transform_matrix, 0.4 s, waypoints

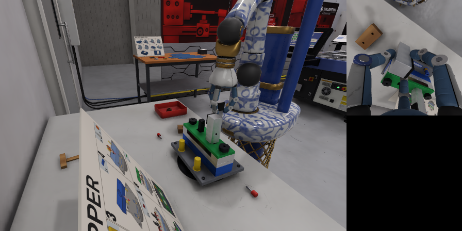R 382 75 135, 0 0 -100, 26 97 0, 31, tips 0 -27 146, 19 10 146, -19 11 146. Base. Camera 899 411 394, -60 -67 -44, -75 66 2
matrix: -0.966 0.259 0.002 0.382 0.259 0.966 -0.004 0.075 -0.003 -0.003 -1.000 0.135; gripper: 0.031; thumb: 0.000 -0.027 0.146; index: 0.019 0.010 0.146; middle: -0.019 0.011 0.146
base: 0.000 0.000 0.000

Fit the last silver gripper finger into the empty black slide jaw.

matrix: -0.963 0.271 0.002 0.432 0.271 0.963 -0.004 0.087 -0.003 -0.004 -1.000 0.211; gripper: 0.016; thumb: 0.000 -0.021 0.144; index: 0.012 0.006 0.143; middle: -0.012 0.007 0.143
